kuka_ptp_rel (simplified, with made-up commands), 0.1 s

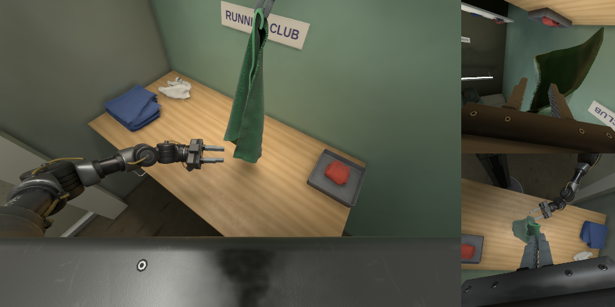R joints 151 9 -141 83 -9 75 -145, 500 -59 1512, -17 34 -93, 22 93 30, 4. L joints 44 38 -79 90 -13 39 43, 464 37 1081, -4 -100 0, 100 -4 0, 40. Torso joints 940. Base. Head 0 57. Camera 120 0 1623, 54 0 -84, 0 -100 0

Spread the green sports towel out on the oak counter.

R: PTP_REL {A1 -0.01, A2 0.01, A3 -0.05, A4 0.03, A5 0.01, A6 -0.03, A7 -0.04}
R: GRIP(1.3)
L: PTP_REL {A1 0.05, A2 -0.31, A3 0.05, A4 0.06, A5 -0.03, A6 -0.36, A7 0.08}
